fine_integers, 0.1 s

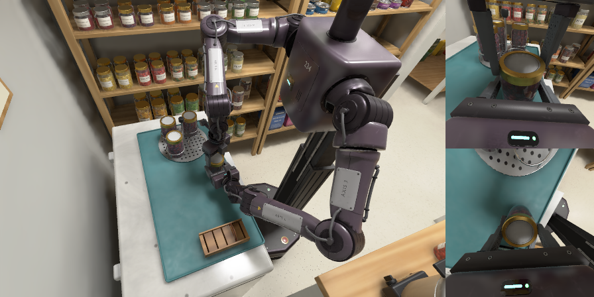R 385 10 975, 0 -1 -100, -80 -60 0, 73. L 384 12 925, 29 -90 -34, -95 -30 0, 75. Base. Camera 490 572 1729, -15 -62 -77, -99 15 7
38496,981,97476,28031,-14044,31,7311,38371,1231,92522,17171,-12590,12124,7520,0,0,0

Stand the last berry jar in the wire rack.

38531,1110,97533,24301,-19924,-27,6351,38385,1177,92567,17194,-12566,12104,6519,-1,4,6
